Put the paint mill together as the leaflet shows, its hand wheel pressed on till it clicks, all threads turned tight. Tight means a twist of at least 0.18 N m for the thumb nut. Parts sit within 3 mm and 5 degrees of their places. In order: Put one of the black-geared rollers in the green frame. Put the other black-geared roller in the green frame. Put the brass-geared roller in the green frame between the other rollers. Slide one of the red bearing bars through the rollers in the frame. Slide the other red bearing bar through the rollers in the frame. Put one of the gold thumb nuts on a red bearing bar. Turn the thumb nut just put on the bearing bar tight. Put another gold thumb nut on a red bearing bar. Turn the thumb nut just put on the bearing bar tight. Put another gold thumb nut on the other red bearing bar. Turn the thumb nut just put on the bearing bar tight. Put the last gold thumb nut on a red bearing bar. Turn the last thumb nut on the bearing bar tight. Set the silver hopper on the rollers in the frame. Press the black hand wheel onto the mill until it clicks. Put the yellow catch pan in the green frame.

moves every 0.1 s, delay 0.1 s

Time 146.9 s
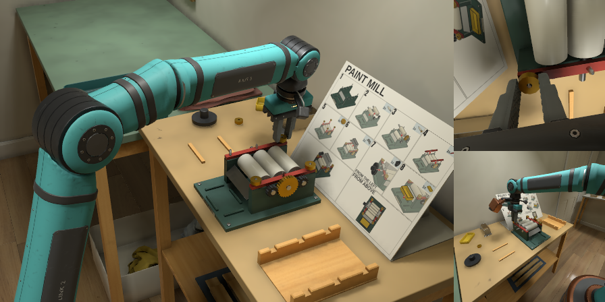C534 R533692546494599514409500458023

R500499499500572500500
R500499499500573500500
R499499499500572500500
R499499499500572500500
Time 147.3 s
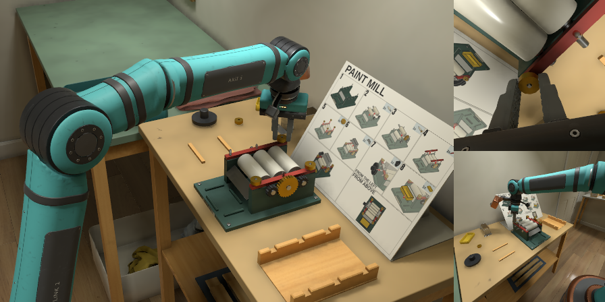C534 R533692546504599515404500528023

R499499499500571499500
R499499499500572499500
R499499499500573499500
R499499499500574499500
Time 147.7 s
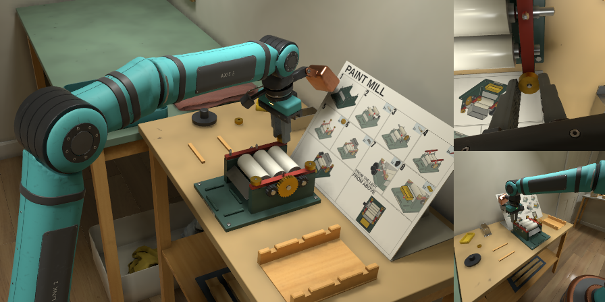C534 R533692546513599508448500586023

R499499498500574500500
R499499499500574500500
R499499499500575500500
R499499499500576500500
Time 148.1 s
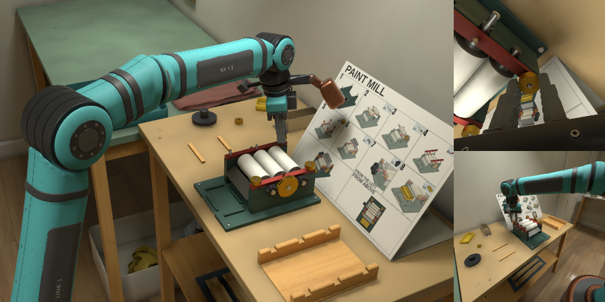C534 R533692546515599495532500595023

R499499499500578500500
R499499499500580500500
R499499499500581500500
R499499499500581500500
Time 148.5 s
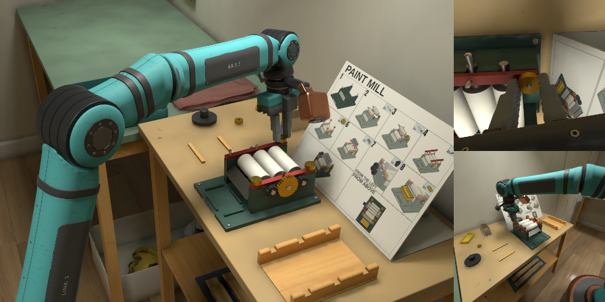C534 R533692545506599486591500542023

R499499499500578500500
R499499499500568500500
R499499499500554500500
R499499499500535500500
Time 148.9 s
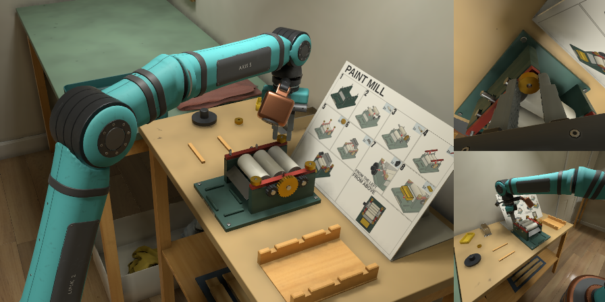C534 R533692545496599485597500474024

hold
hold
hold
R499498499500502500500
